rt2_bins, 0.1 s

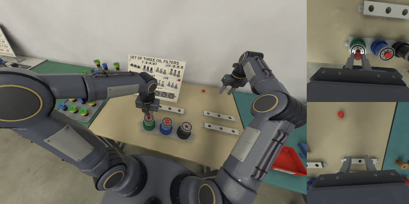R 623 -311 151, 0 0 -100, 9 -100 0, 41. L 344 125 139, 0 0 -100, 0 -100 0, 22. Base. Camera 47 19 622, 62 16 -77, 25 -97 0

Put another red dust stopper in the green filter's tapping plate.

0 128 128 128 128 128 128 160 128 128 122 128 128 128 224 128 128 128
